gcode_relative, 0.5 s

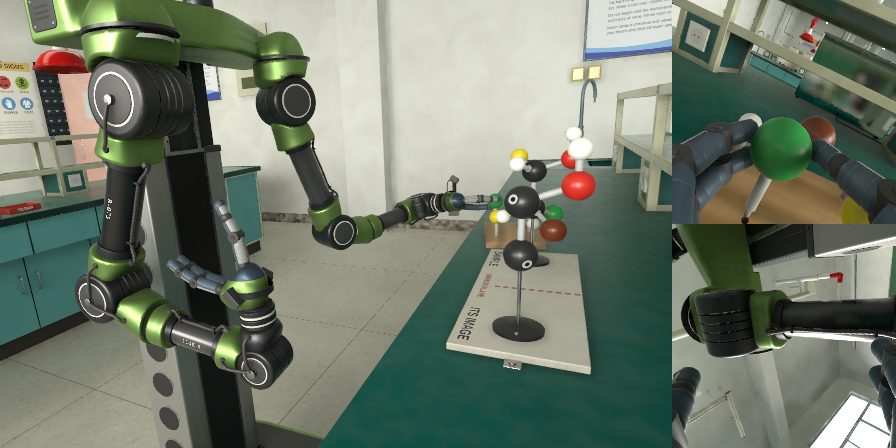R 153 -217 1023, -68 -3 73, -73 -4 -68, 126, tips 0 -75 146, 12 74 147, -12 74 147. L 549 601 931, 98 21 0, 19 -92 34, 37, tips 0 27 144, 12 -28 146, -12 -28 146. Base. Camera 660 -743 1197, -42 88 -23, 91 42 -7

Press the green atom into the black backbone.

T2 G91 G1 X0.5 Y-0.3 Z15.0 A0.0 B0.0 C0.0 S22.6
